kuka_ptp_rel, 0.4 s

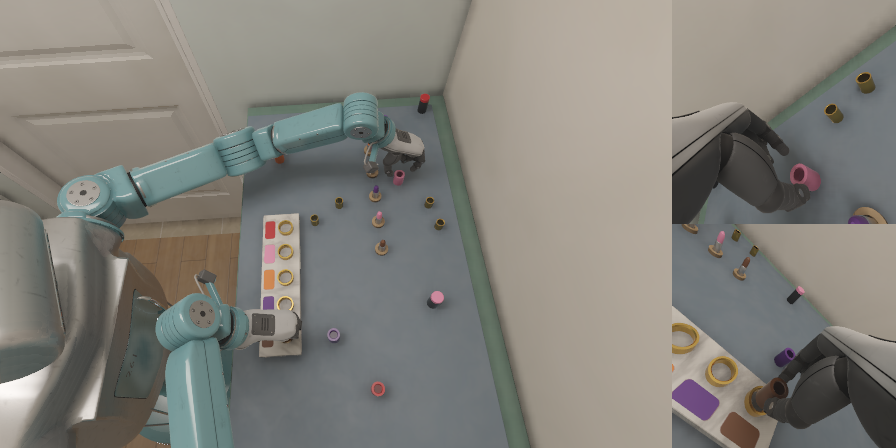R joints 122 15 -87 118 -110 98 -79, 476 0 75, 0 0 -100, 100 0 0, 8, tips 15 30 124, 15 63 125, 6 44 66. L joints 95 30 -41 52 41 -80 17, 756 361 62, 0 0 -100, -98 -17 0, 26, tips 15 -18 124, 15 -75 125, 6 -43 75. Torso joints 149. Base. Camera 592 -129 799, 0 44 -90, 100 -5 -3

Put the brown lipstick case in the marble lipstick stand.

R: PTP_REL {A1 -0.21, A2 0.85, A3 0.01, A4 1.53, A5 -0.90, A6 -0.31, A7 1.07}
R: GRIP(0.0)
R: SET_middle({middle_x 0.1, middle_y 0.5, middle_z -1.4})
L: PTP_REL {A1 -1.46, A2 0.45, A3 0.16, A4 0.85, A5 -0.08, A6 0.78, A7 0.31}
L: GRIP(25.7)
